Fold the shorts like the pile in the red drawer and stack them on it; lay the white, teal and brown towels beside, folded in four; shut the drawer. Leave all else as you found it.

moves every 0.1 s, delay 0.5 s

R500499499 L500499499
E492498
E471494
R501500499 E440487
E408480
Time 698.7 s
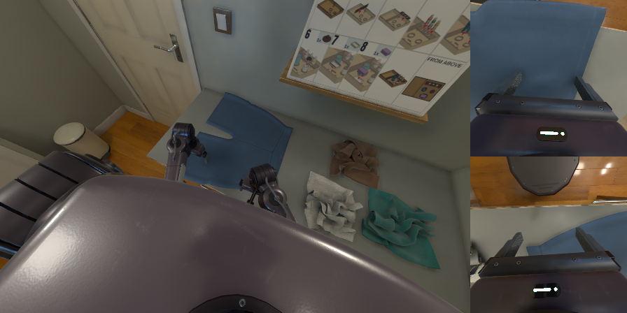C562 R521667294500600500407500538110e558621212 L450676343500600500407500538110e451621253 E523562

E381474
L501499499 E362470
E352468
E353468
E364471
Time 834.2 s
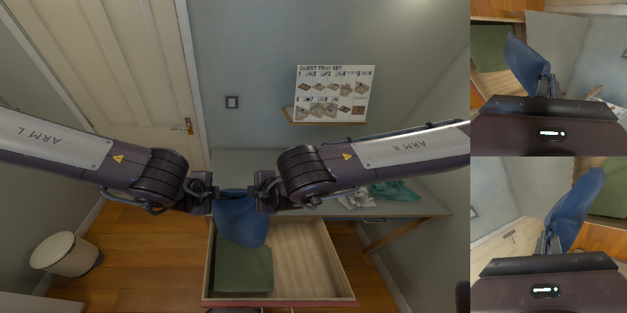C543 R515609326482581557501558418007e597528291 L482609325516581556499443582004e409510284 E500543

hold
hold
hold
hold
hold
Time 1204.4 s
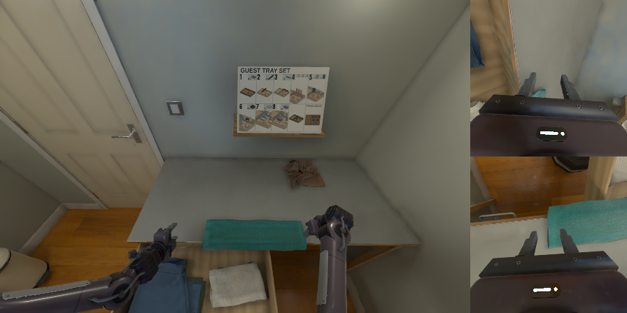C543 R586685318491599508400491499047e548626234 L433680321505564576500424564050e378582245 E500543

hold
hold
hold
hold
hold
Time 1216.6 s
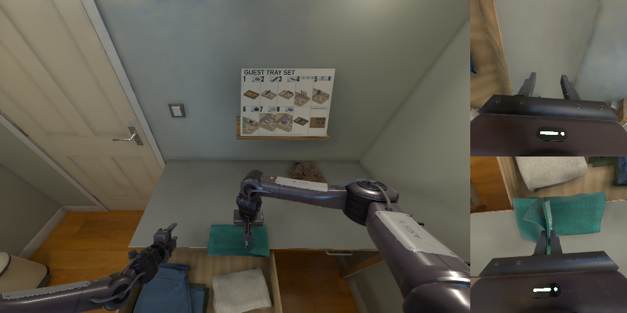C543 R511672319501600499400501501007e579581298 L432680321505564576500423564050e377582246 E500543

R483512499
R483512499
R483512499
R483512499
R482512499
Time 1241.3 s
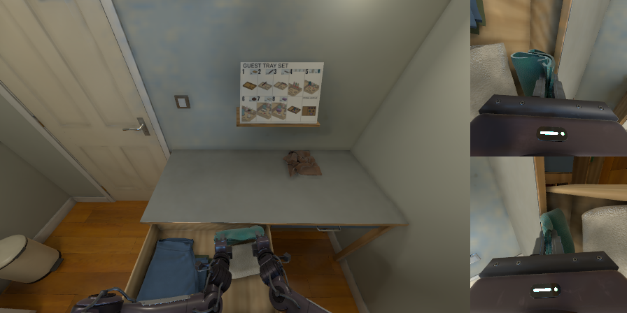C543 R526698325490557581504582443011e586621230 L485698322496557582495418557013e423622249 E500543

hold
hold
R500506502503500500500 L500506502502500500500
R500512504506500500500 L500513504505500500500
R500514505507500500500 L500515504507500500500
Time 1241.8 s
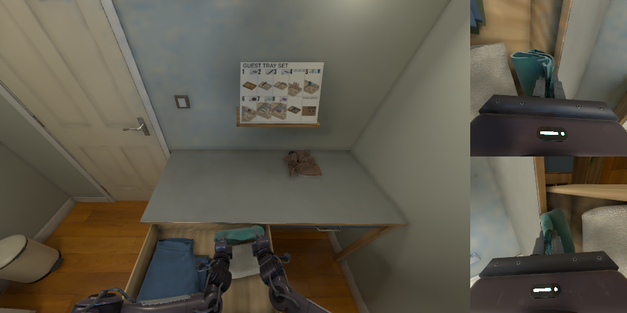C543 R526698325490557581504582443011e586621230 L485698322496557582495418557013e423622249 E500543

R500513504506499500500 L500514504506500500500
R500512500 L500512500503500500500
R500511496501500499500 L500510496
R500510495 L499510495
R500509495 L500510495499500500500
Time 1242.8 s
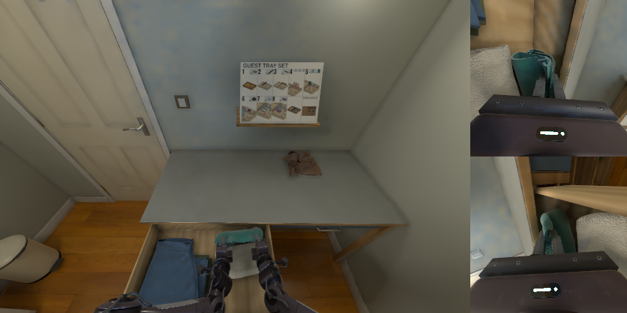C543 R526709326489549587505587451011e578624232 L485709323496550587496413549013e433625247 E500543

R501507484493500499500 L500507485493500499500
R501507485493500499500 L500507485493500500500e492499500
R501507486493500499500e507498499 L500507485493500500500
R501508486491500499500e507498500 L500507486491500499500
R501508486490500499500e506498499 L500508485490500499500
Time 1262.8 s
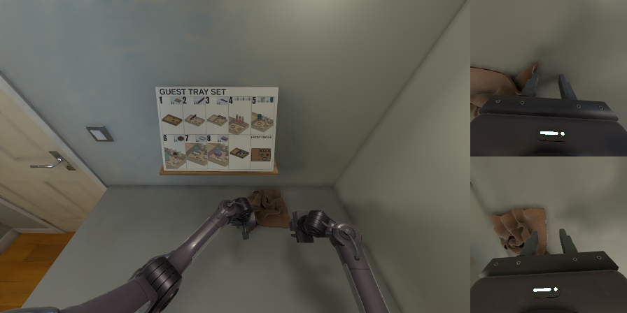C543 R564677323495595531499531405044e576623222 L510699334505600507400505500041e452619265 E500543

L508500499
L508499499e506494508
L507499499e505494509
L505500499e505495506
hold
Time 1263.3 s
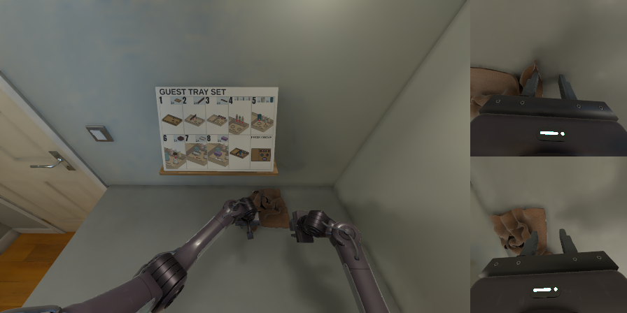C543 R564677323495595531499531405044e576623222 L515700334505600507400505500041e456618267 E500543

hold
L499499499
hold
L500499499
hold
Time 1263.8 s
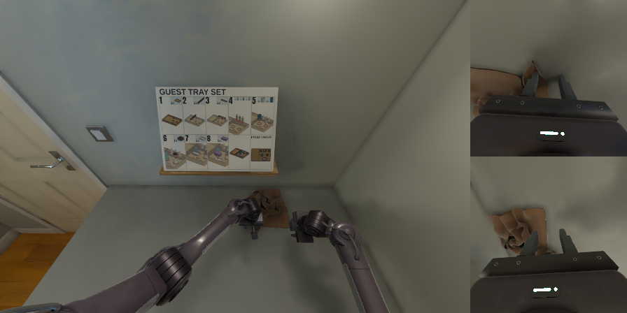C543 R564677323495595531499531405044e576623222 L519700334505600507400505500041e458616269 E500543

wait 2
L499500499500500501500
L499501499500500502500e503495508
L499502499500500503500
L499502500501500504500e506490512
R499499499 L499502499501500504500
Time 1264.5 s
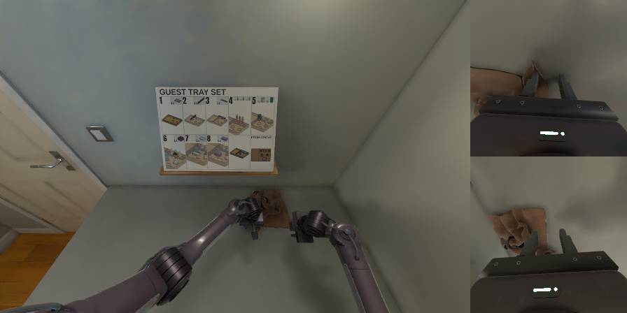C543 R564677323495595531499531405044e576623222 L519700334505600507400505500041e459615269 E500543

L498502499500500504500e508489512
Le507489513
L498502499500500502500
Le507492508
L498502499500500502500
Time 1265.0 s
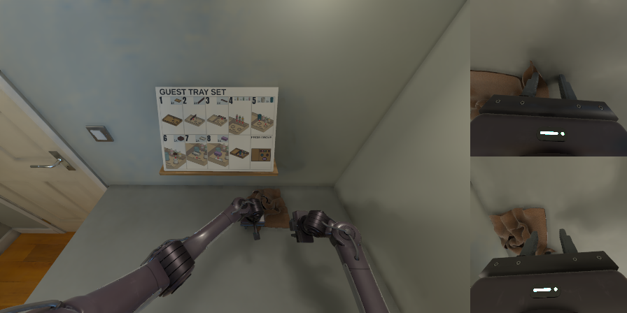C543 R564677323495595531499531405044e576624222 L519701334500600508400500500041e460613273 E500543

Le508490509
Le508488511
hold
hold
L498503498
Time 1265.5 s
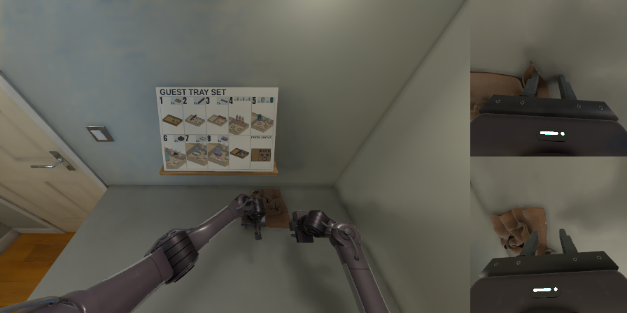C543 R564677323495595531499531405044e576623223 L520701335496600508400496500041e462609278 E500543

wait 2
L497503498
L494502496
L490501495
L488502494500499501497
L488502494
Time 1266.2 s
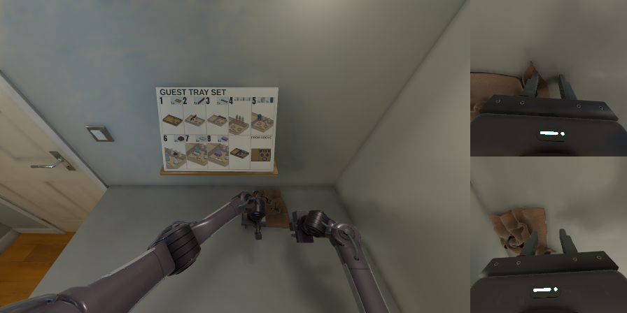C543 R564677323495595531500531405044e577623223 L520701335496600507400496500041e464606281 E500543

L488501493499500501500
L487501493
L487502493
L486502493500500501500
L485502492
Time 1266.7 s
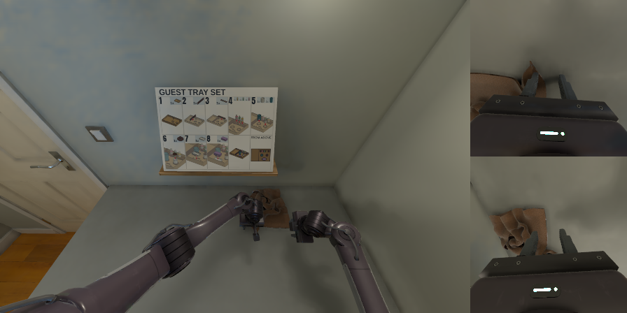C543 R563677323495595531499531405044e576623222 L517701333496600508400496499042e460608280 E500543

L485502492
L485502492500500502500
L485502492
L485502492
L484502492
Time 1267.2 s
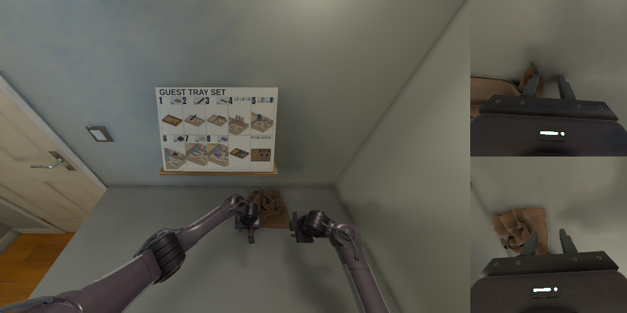C543 R564677323495595531499531405044e576623222 L511701330495600507400495499039e454611278 E500543

L484502492499500501500
L485502492
L485502491500500502500
L485502492
L485502492
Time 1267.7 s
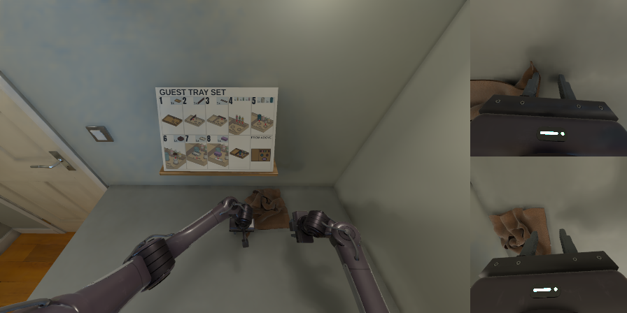C543 R564677323495595531499531405044e576623222 L505701327494600508400494499039e447614275 E500543

L485502492
L485502492499500502500
L486502493
L491502495
hold
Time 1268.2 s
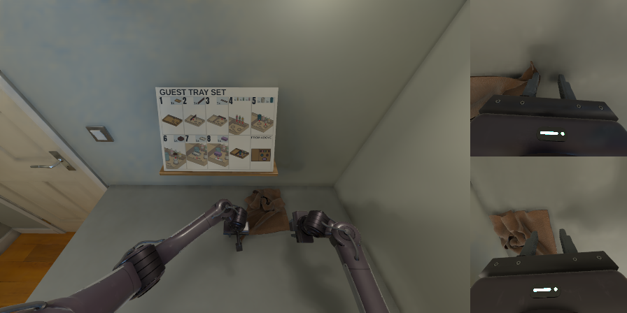C543 R564677323495595531499531405044e576623222 L498701324494600508400494499039e441616272 E500543

hold
hold
L498497498500499499503
L497495496500498499500
L498494496500497499500
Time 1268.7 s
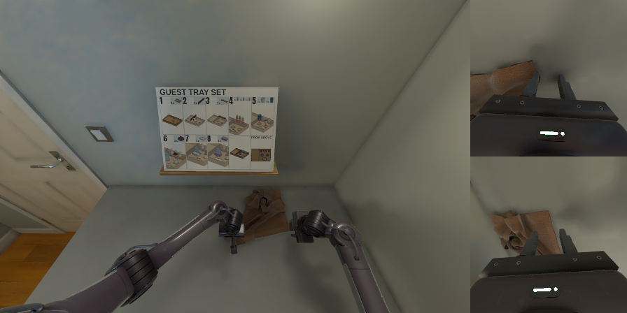C543 R564677323495595531499531405044e576623222 L494701322493599507400493499039e436617269 E500543

L501494497500497498504
L507496496500495497500
L512498495500493496500
L515499494500492496500
L515500494500492496500
L514499494500492496500
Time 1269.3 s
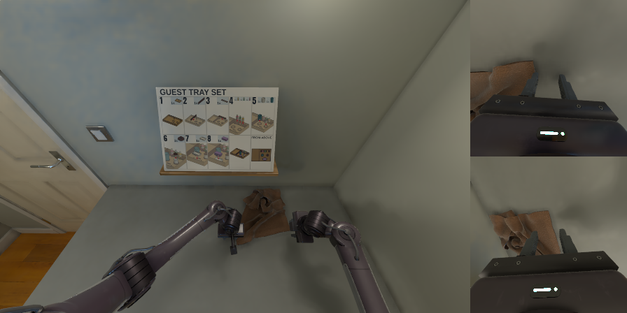C543 R564677323495595531499531405044e577623222 L494699320494600507400495496042e436618267 E500543

L513499495500493496500
L508500496500496498500
hold
L499499499
hold
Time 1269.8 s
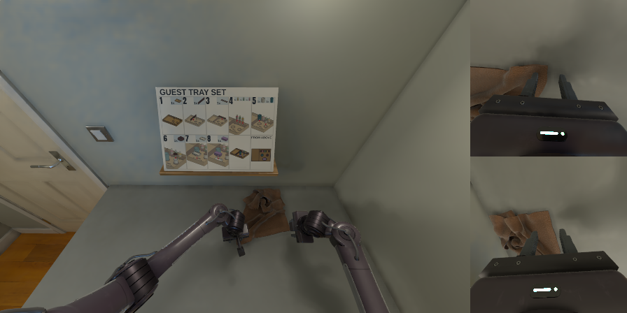C543 R564677323495595531499531405044e576623222 L501699318501600506402502482042e438620264 E500543

hold
L499502499501502499500
L500504499501504499500
L500505499500504499500
L500505499500504499500
hold
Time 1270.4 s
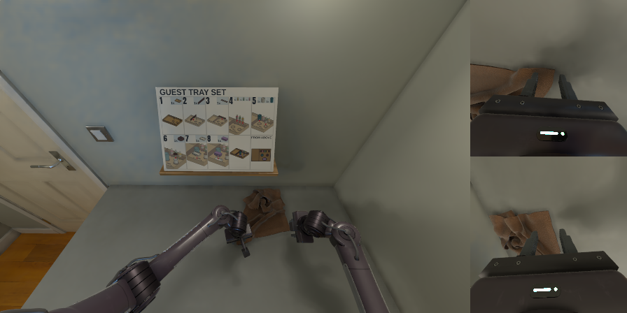C543 R564677323495595531499531405044e576623222 L504698317503600506403504477042e439620263 E500543

hold
hold
hold
hold
L499501499
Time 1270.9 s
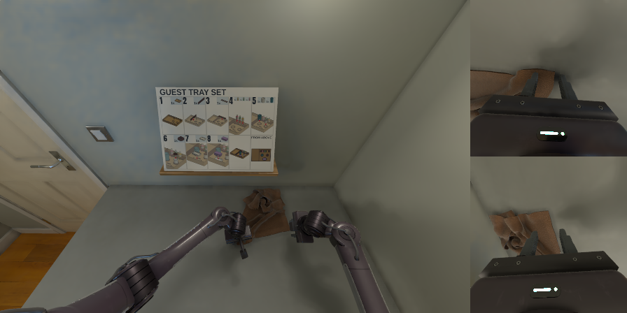C543 R564677323495595531499531405044e576623222 L504701317505600506402506483043e438620264 E500543

L500502499
hold
L499501499
L499501499
L499501499
L499502499
hold
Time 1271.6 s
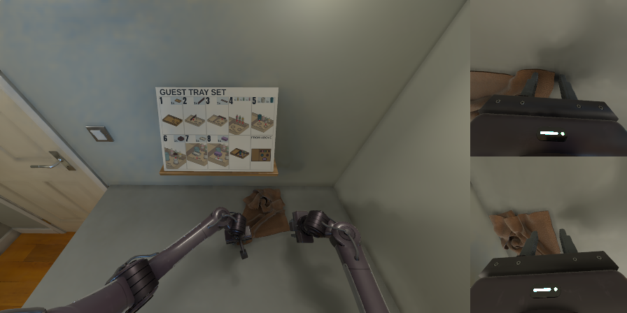C543 R564677323495595531499531405044e577623222 L504702317505600506402506483042e438620264 E500543

hold
L499502499
hold
hold
hold
L499503499500500500487
hold
L499502499
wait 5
L497503499500500501490
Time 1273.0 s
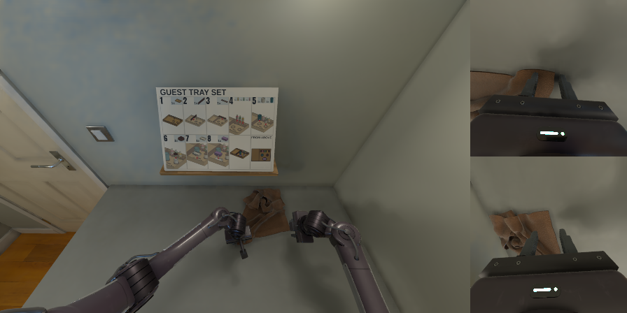C543 R564677323495595531499531405044e577623223 L504702317505600506402506483042e438620265 E500543

L497503499500500501490
L497503498500500501490
L497503498500500501490
L497503498500500501490
hold
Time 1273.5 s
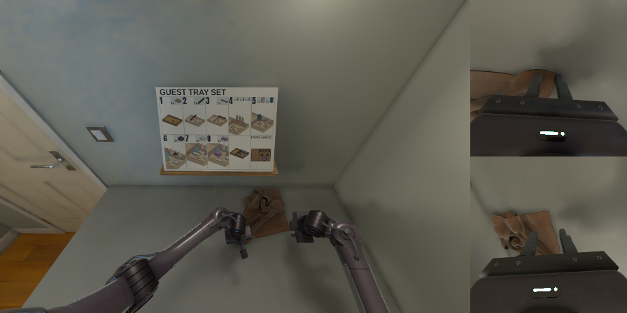C543 R564677323495595531499531405044e576623223 L505702317506600507402507483024e438620264 E500543

hold
hold
L499499499500500500500
hold
L499501499500500500503
hold
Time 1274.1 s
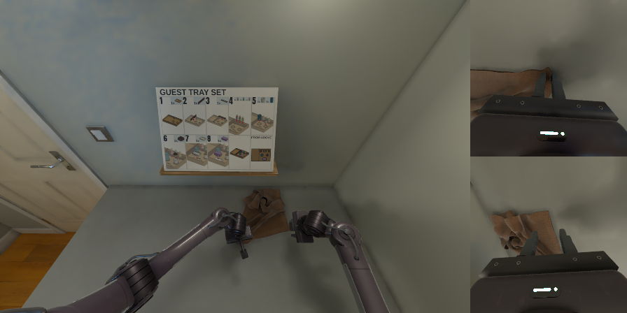C543 R564677323495595531499531405044e576623223 L505702317506600507402507483012e438620264 E500543

hold
L499500499500500500494
L499500499500500500493
L499500499500500500493
L499500499500500500493
hold
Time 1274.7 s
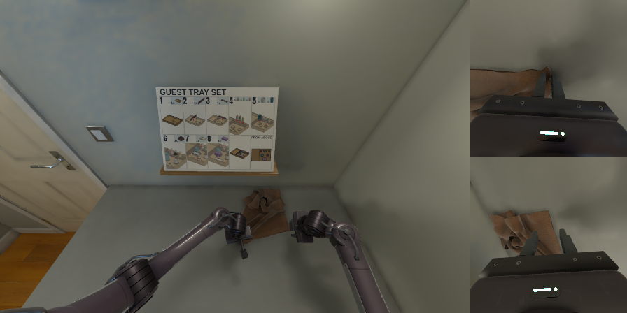C543 R564677323495595531499531405044e577623222 L505701317506600507402507483011e438620264 E500543

L499500499500500500495
hold
hold
hold
hold
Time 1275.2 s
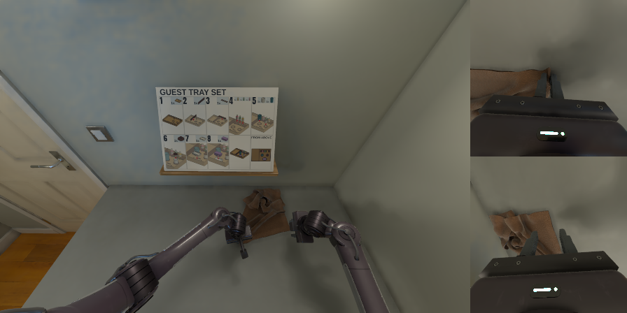C543 R564677323495595531499531405044e576623222 L505701317506600507402507483004e438620264 E500543

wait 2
L494495496501503500500
L490490492502506499500
L489488491503506499500
L489488492502506499500
L489488492502506499500
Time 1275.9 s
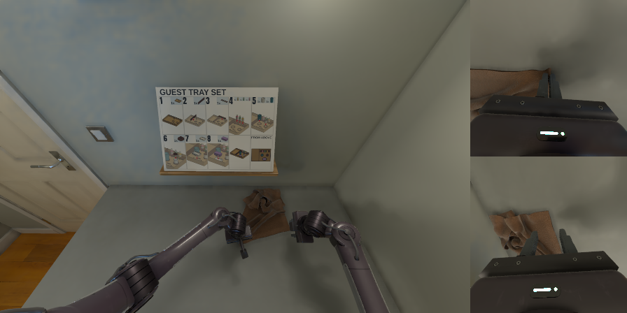C543 R564677323495595531499531405044e576623222 L505701317506600507402507483003e438620264 E500543

L488489491502507499500
L482492488501509498500
L475495485501510498500
L471497483501510498500
L471497483501510498500
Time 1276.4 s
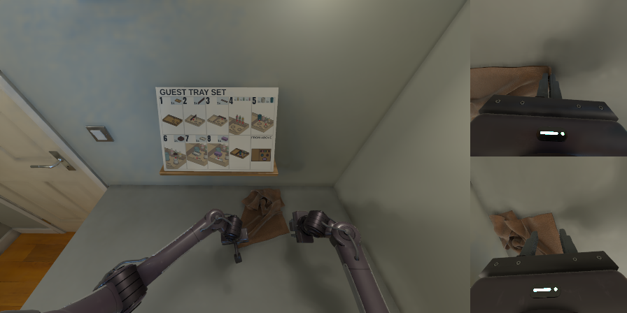C543 R564677323495595531500531405044e577623222 L501697314508599510401509492003e431620261 E500543

L472497483501510499500e469488492
L473497483500511499500
L473497484500511498500
L472497484501510498500
L472497483501510498500
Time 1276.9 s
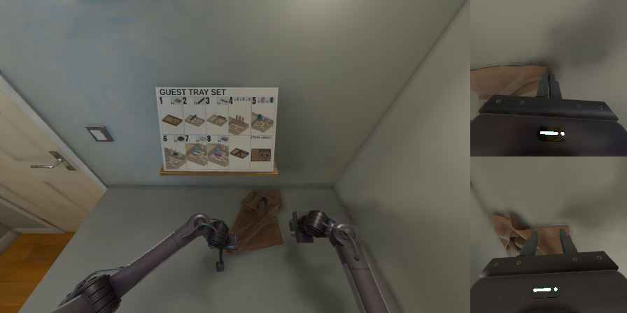C543 R564677323495595531499531405044e577623222 L490693307513599511401512509003e417618254 E500543

L472497483501510498500
L472497482500510499500
L472497483500511499500
L473499483500510499500
L473500484500509499500
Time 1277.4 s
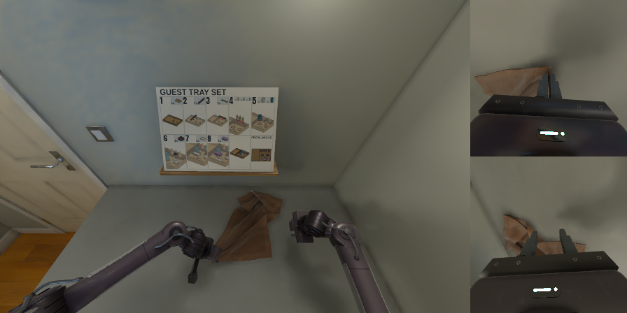C543 R564677323495595531499531405044e577623222 L474691298518598509405515528003e400611248 E500543

L473499484500509499500
L473499483500509499500
L474500484500509499500
L473500484500509499500
L473499484500509499500
